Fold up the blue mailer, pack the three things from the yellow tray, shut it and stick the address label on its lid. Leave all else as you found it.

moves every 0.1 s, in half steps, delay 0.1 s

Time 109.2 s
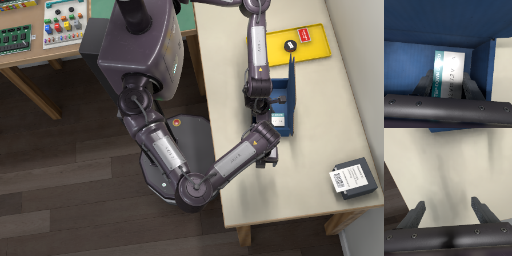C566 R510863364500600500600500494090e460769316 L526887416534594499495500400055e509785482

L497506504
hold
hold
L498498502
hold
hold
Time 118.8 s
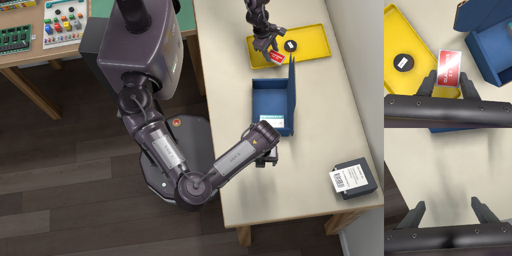C566 R510862364500600499600500494090e460769316 L528865474530594483451500413046e486768547

L493492383500450500500
L503508387500450500500e599528357
L509522396500452500500e578524353
L507518434500470500500
L500506478
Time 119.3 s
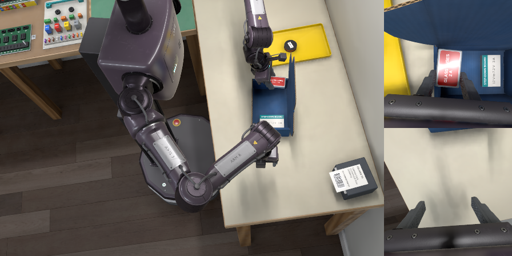C566 R511863364500600500600500494090e460769316 L528867444534594498492500400046e508774514

L496498501498498500500
hold
hold
hold
hold
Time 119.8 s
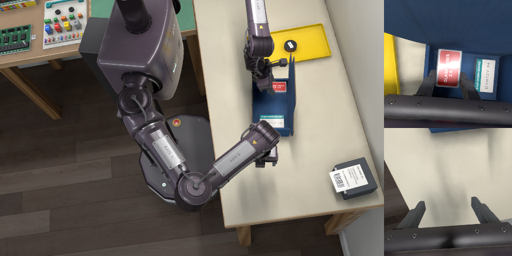C566 R510862364500600499600500494090e460769316 L528867444534594498495500400046e508775514

L500500500
L500500502
hold
hold
hold
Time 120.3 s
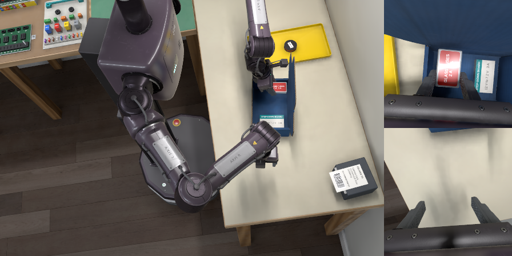C566 R510863364500600500600500494090e460769316 L529867443534594498495500400046e508775514

hold
L500534502
L500570502
L497580504
L498574502
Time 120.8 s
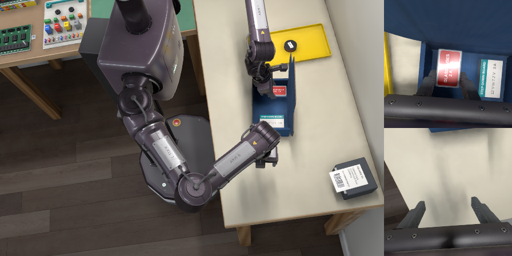C566 R510863364500600500600500494090e460769316 L529880443534594498495500400046e507781512

L498556502
L498536502500500500509
L498518500
hold
hold
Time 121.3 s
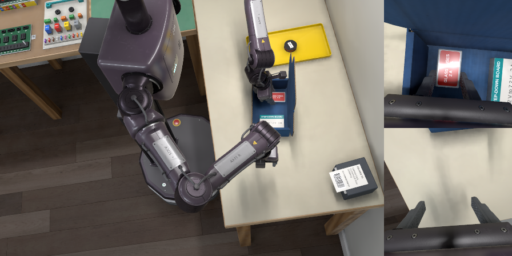C566 R510863364500600500600500494090e460769316 L529889443534594498495500400046e506785511

hold
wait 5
L495498503
hold
L497498504
hold
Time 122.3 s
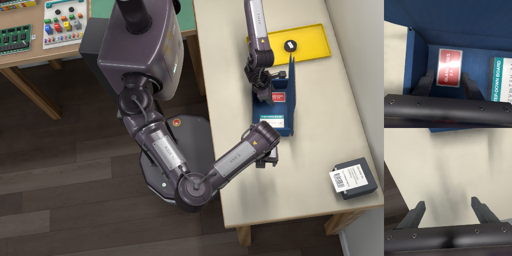C566 R510863364500600500600500494090e460769316 L529889444534594498495500400055e506785511

hold
L498454502e507474505
L498406502500500500525
L499390508
L496402524
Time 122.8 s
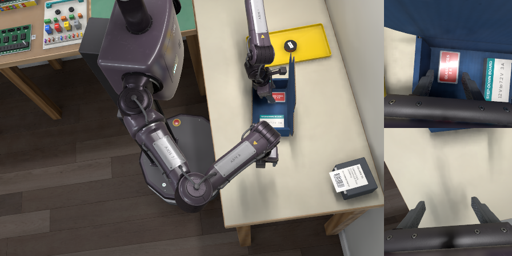C566 R510863364500600500600500494090e460769316 L528876444534594498494500400055e508777514

L499434565
L501468604
L510494621
L522506621e432480600
L535514615e434482580
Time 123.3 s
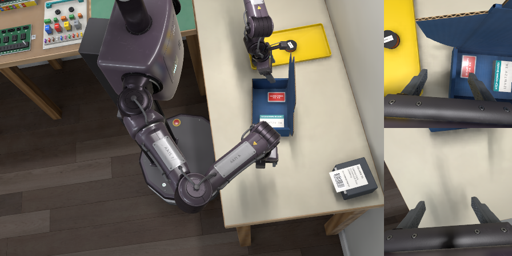C566 R510863364500600500600500494090e460769316 L530865467534594498495500400080e495770539

L546518609e439490561
L556522603e452494545
L560524599e467496527
L565526594
L565524586
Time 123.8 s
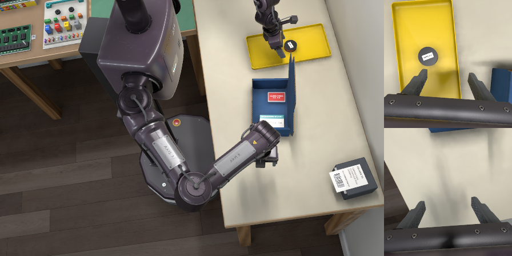C566 R510863364500600499600500494090e460769316 L545871496533594498495500400080e482768550

L538514553
L511502516
hold
hold
L496498497
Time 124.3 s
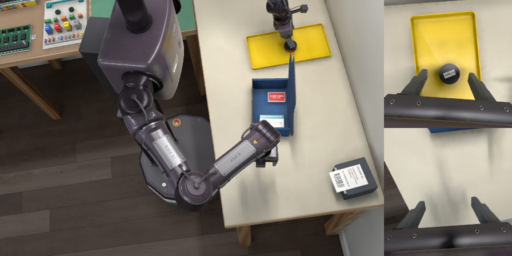C566 R510863364500600499600500494090e460769316 L552874506534594498495500400080e482768551

hold
hold
L496500497
hold
hold
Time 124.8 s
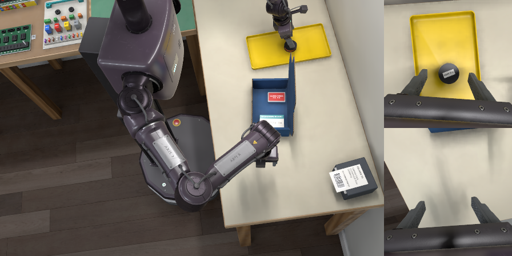C566 R510863364500600499600500494090e460769316 L552874505534594498495500400080e482768551

hold
L498526500
L500556500
L498568498
L498562498
L498536500
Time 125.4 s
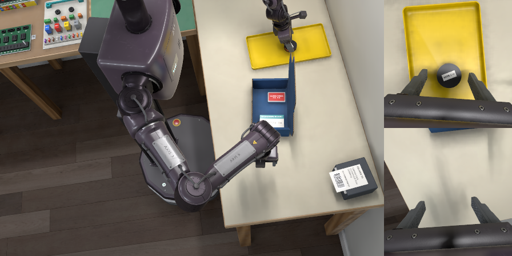C566 R510863364500600499600500494090e460769316 L552886505533594498495500400080e486774547

hold
L496496499
L496496499500500498497
L498498500
hold
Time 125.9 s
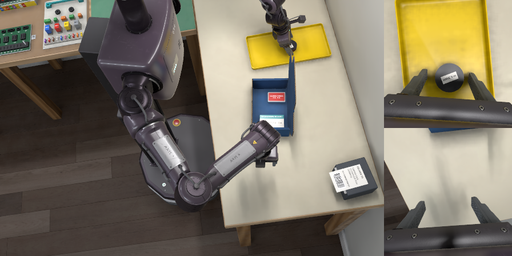C566 R510863364500600499600500494090e460769316 L552889505534594498495500400080e486775546

hold
hold
hold
hold
L498498500500500500497
hold
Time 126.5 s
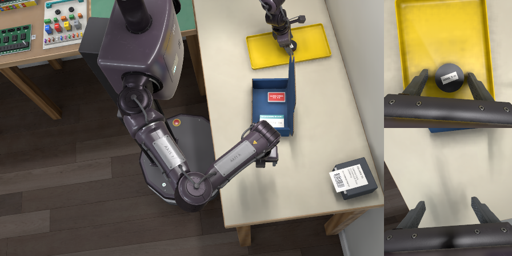C566 R510863364500600499600500494090e460769316 L552889505534594498495500400074e486775546

L498498500500500500497
hold
L498498500500500500497
hold
L498498500500500500497
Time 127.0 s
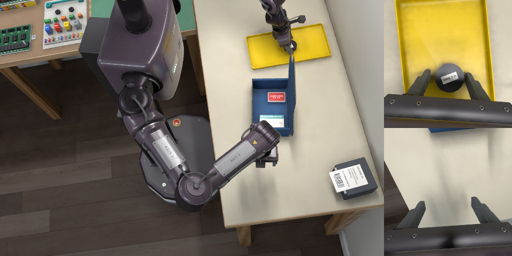C566 R510863364500600499600500494090e460769316 L552889505534594498495500400068e486775546

hold
L498498498500500500497
hold
L498498500500500500497
hold
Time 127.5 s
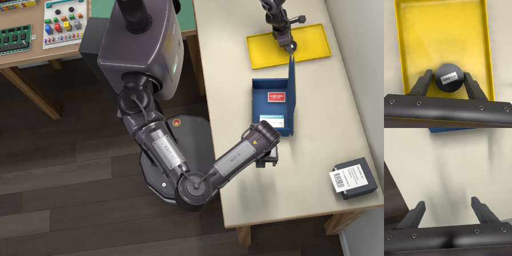C566 R510863364500600499600500494090e460769316 L553889505534594498495500400059e486775546

L498498500500500500497
hold
L496498499500500500497
hold
L498498500500500498497
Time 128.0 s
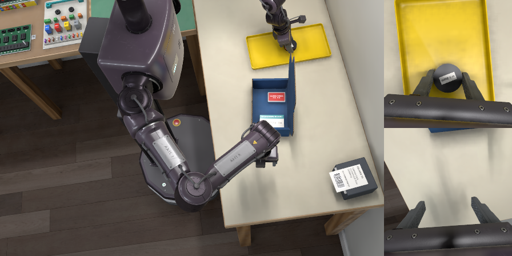C566 R510863364500600499600500494090e460769316 L552889505534594498495500400053e486775546

hold
L498498500500500500500
hold
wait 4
L498496500
hold
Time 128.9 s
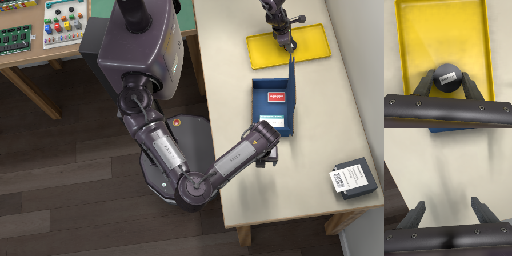C566 R510863364500600499600500494090e460769316 L552889505534594498495500400053e486775546

hold
hold
L491456492e497478508
L481418481
L459420453
L438440425
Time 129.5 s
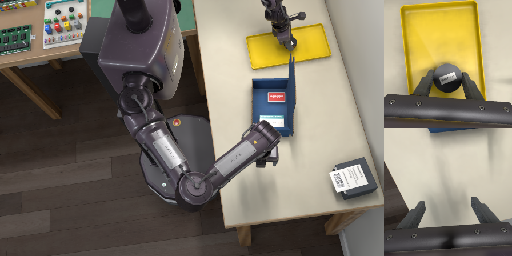C566 R511863364500600499600500494090e460769316 L550878502534594498495500400053e483769550

L432450409
L435458406
L438462400e548500457
L442468397e562502446
L447476394e570510425
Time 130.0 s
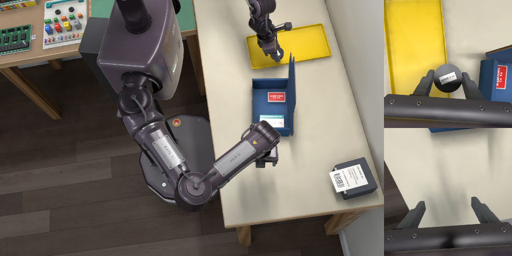C566 R510863364500600499600500494090e460769316 L532866476534594498495500400053e492769542

L452484390e573514407
L458496387e569520390
L463508384e561526378
L467518385e550520371
L469520393e538506373
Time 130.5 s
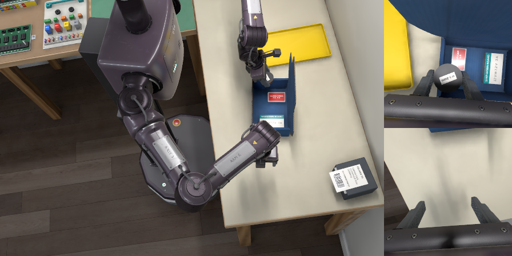C566 R510863364500600499600500494090e460769316 L521865445534594498495500400053e509774512

L478514436e520500420
hold
L497498504
hold
hold
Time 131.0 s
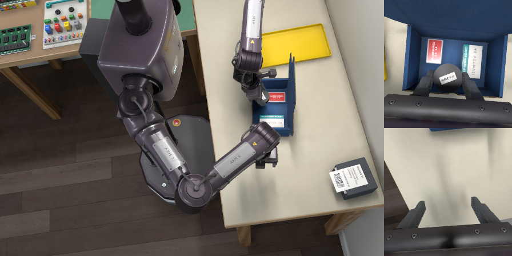C566 R510863364500600500600500494090e460769316 L518867434534594498495500400053e512774501

hold
L498534500
L498570502
L497580504
L499574504
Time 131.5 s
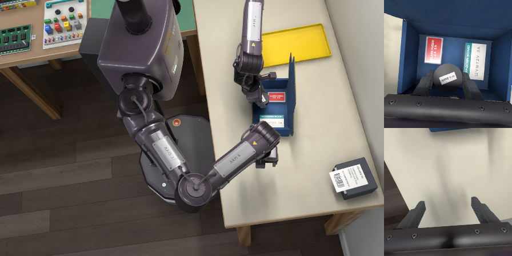C566 R510863364500600500600500494090e460769316 L518877434534594498495500400053e510781500

L497558504
L498536502498500500508
L498516502
L498504502
L498500502
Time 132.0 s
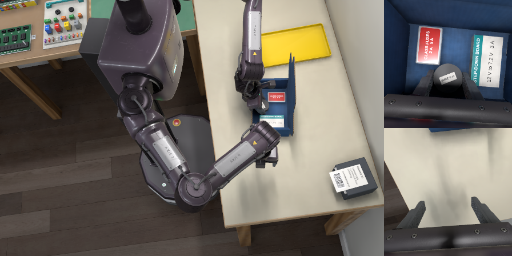C566 R510863364500600500600500494090e460769316 L518889434534594498495500400053e509785500

hold
hold
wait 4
L497498504
hold
L499500504
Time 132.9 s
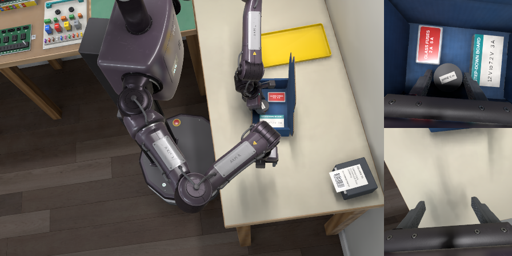C566 R510863364500600500600500494090e460769316 L518889434534594498495499400061e509785500

hold
hold
R511500553500500500497e544492530 L498452502e508472503
R525502602e579490560 L497406504500500500486
R532498621e588488578 L500396514
R532496623e581488585 L499408530
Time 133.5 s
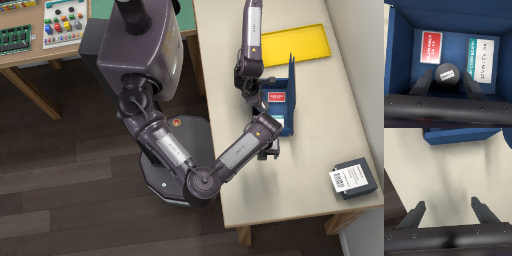C566 R514863377500600500600500494087e474768327 L518876434534594498495499400061e511777503

R529494618500498500500 L501432567502494502500
R526494608e560500589 L505460604501484506500
R513496569e535496559 L508474621499458516500e468468606
R502498525 L512476622495434528500e462456591
L524476612493424531500e457462586
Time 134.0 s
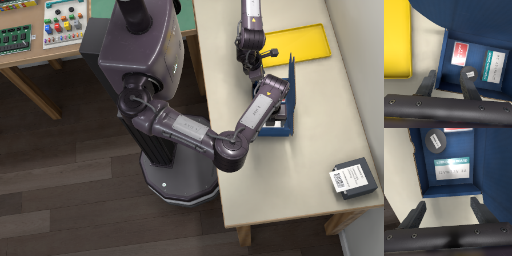C566 R521862403499600499600501495087e486766344 L520862459525597503517499402047e504766526

L536476601488420533500e450480579
L554476590483420530500
L573476573478422525500
L593480540474422522500
L605488504473422518500
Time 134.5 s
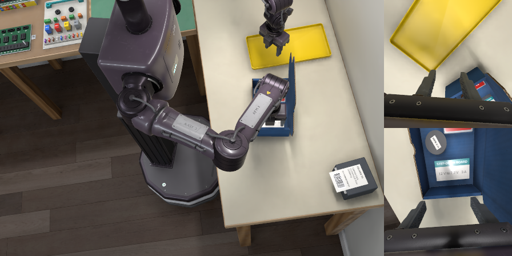C566 R521862403500600500600500495087e486767344 L535856483496600494581499441047e493764541

L603506465471422513500
L591520444470426507500
L551516460481454503500
L514504486
hold
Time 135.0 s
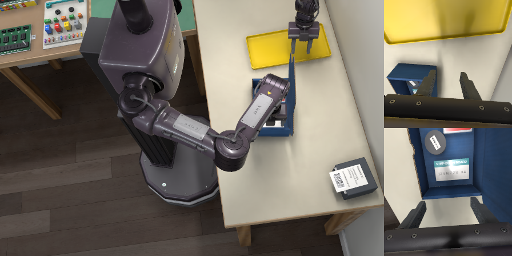C566 R521863403499600500600501495087e486767344 L558859476497595469600501495047e498770535

hold
L496500497
hold
R499500496 L497500495
R497498495 L497500493
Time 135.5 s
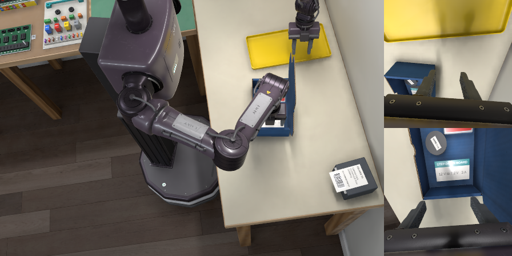C566 R521862403500600500600500495087e486767344 L557859476498595469600500495047e498770535

hold
L496498497
hold
hold
R498532498
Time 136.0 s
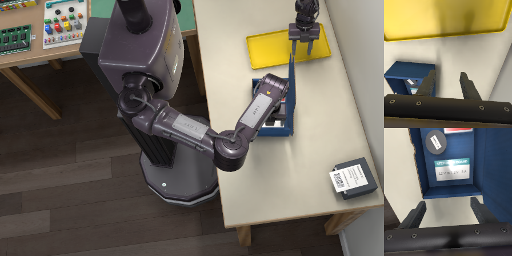C566 R521862403500600500600500495087e486767344 L557859475498595469600500495047e498770535

R498560498 L497498493
R496556499 L496498465
R498532500 L492498442
R496514497 L481498458
L471498489498500500500
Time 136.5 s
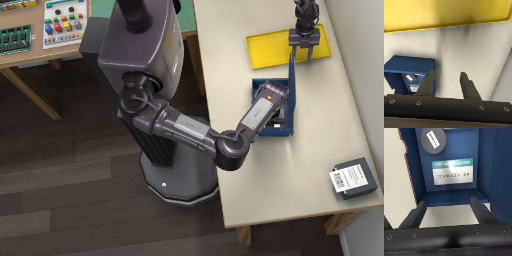C566 R521872403500600500600500495086e486772345 L555859467498595469600500494047e500771532

L467500501490500500500
L464500498482500501500
R497512495 L461498489477500502500
L463498480477500502500
L469496468475500502500
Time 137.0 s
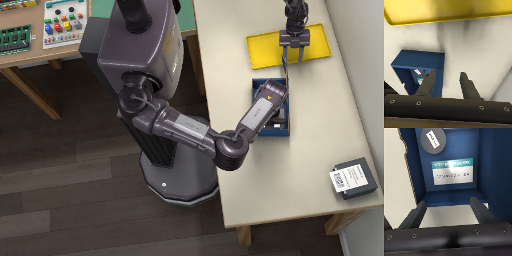C566 R521872403500600500600500495086e486772345 L546859466498589454600500495047e492773541

L476496461475500502500
L482498461475500502500
L485498457476500500500
L487500459476500500500
L488500463477500502500
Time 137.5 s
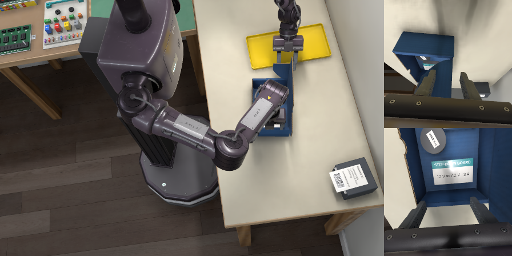C566 R521872403500600500600500495086e486772345 L541859456496576435600500494047e488778544

L496498465484500501500
L504498464492500501460
L509498469496498499460
L512500476498498500460
L511500486
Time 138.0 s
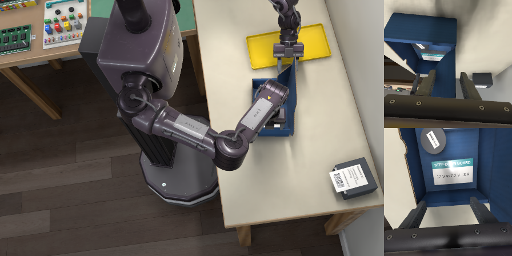C566 R521872403500600500600500495086e486772345 L542859448496570429600500495047e490781541

L507500493
L505500497502500498467
hold
L498500500500500500500
hold
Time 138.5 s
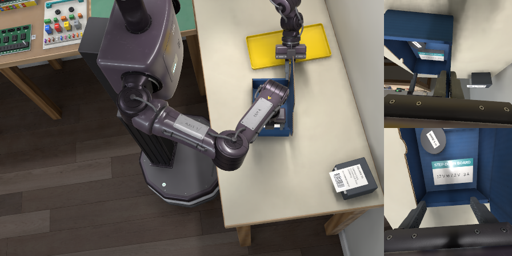C566 R521872403500600500600500495086e486772346 L543859447496570429600500494007e491781540

hold
hold
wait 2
R507480471508502499461
R520450443518502499500e463468431
R534438421529500499500e447464416
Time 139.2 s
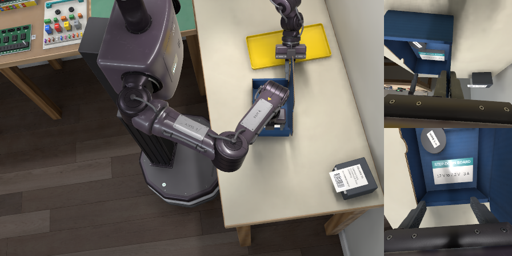C566 R522869399500600504600500494087e482769338 L544859448496570429600500494006e491781540

R545444412535500498500
R562460423533500497500
R578472444525500498500
R597488476512500500500
R602500507
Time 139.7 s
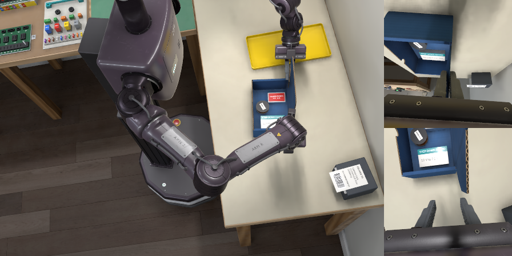C566 R540858380502595530600500494047e477766331 L543859447496570429600500495006e490780541

R570504540500500500500
R525502557
R489500539
R470498511500500498500
R462500500509500497500e477504466
